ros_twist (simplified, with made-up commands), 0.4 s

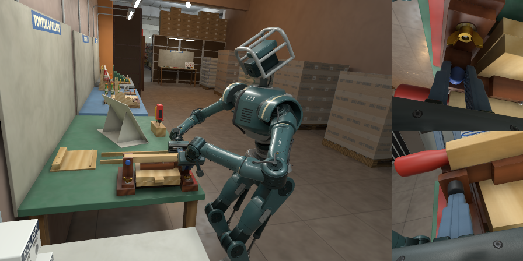R 410 -17 887, 4 96 -29, 100 -4 1, 0. L 414 93 892, -2 -66 -75, 100 -3 0, 19. Base. Camera 708 1104 1387, -29 -91 -29, -96 28 8

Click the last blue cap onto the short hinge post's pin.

right_twist: {linear: {x: 0.000, y: 0.012, z: 0.000}, angular: {x: 0.00, y: 0.00, z: 0.00}}
right_gripper: {position: 0.000}
left_twist: {linear: {x: -0.003, y: -0.013, z: 0.000}, angular: {x: 0.00, y: -0.01, z: 0.00}}
left_gripper: {position: 0.009}
cmd_vel: {linear: {x: 0.000, y: 0.000}, angular: {z: 0.000}}
